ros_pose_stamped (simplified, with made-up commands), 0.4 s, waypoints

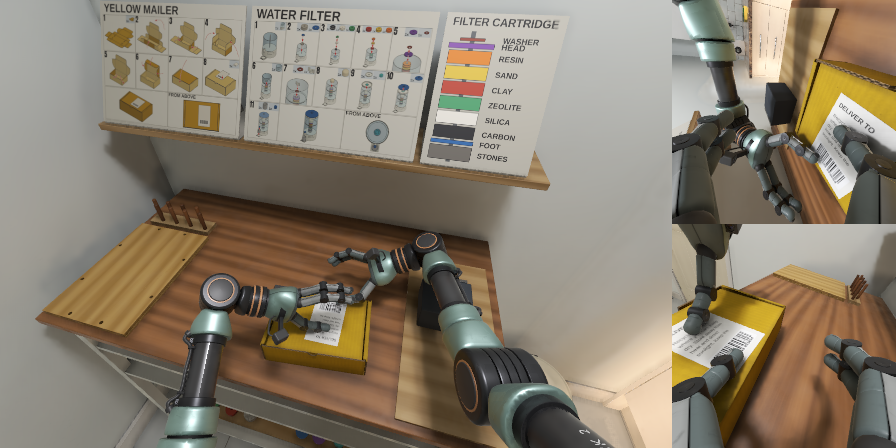R 608 -6 960, -2 91 -42, 96 14 25, 90, tips 0 -54 146, 12 52 147, -12 53 147. L 490 3 1003, 9 -92 -38, -3 37 -93, 110, tips 0 64 145, 12 -63 147, -12 -63 147. Base. Head 0 41. Camera 137 0 1563, 75 0 -66, 0 -100 0
right_pose: {position: {x: 0.6082, y: -0.0063, z: 0.9598}, orientation: {x: -0.500, y: -0.679, z: -0.424, w: 0.330}}
right_gripper: {position: 0.0900}
right_thumb: {thumb_x: 0.0000, thumb_y: -0.0544, thumb_z: 0.1458}
right_index: {index_x: 0.0115, index_y: 0.0522, index_z: 0.1472}
right_middle: {middle_x: -0.0115, middle_y: 0.0531, middle_z: 0.1471}
left_pose: {position: {x: 0.4898, y: 0.0029, z: 1.0028}, orientation: {x: -0.040, y: 0.829, z: -0.558, w: 0.029}}
left_gripper: {position: 0.1099}
left_thumb: {thumb_x: 0.0000, thumb_y: 0.0644, thumb_z: 0.1454}
left_index: {index_x: 0.0115, index_y: -0.0626, index_z: 0.1468}
left_middle: {middle_x: -0.0115, middle_y: -0.0627, middle_z: 0.1470}
base: {forward: 0.0000, left: 0.0000, turn_left: 0.000}
head: {pan: 0.000, tilt: 0.720}

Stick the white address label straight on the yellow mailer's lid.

right_pose: {position: {x: 0.6183, y: 0.0206, z: 0.9565}, orientation: {x: -0.502, y: -0.680, z: -0.423, w: 0.326}}
right_gripper: {position: 0.0905}
right_thumb: {thumb_x: 0.0000, thumb_y: -0.0539, thumb_z: 0.1458}
right_index: {index_x: 0.0115, index_y: 0.0526, index_z: 0.1471}
right_middle: {middle_x: -0.0115, middle_y: 0.0535, middle_z: 0.1471}
left_pose: {position: {x: 0.4896, y: 0.0026, z: 0.9980}, orientation: {x: -0.039, y: 0.827, z: -0.560, w: 0.025}}
left_gripper: {position: 0.1139}
left_thumb: {thumb_x: 0.0000, thumb_y: 0.0686, thumb_z: 0.1443}
left_index: {index_x: 0.0115, index_y: -0.0629, index_z: 0.1467}
left_middle: {middle_x: -0.0115, middle_y: -0.0631, middle_z: 0.1469}
base: {forward: 0.0000, left: 0.0001, turn_left: 0.000}
